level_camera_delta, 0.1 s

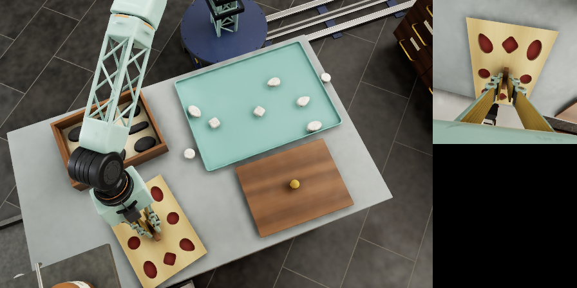R -206 1042 109, 18 95 -27, 84 0 54, 13. Camera 1083, -2 94 33, 100 2 0

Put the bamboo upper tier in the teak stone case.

R500477500500500500487
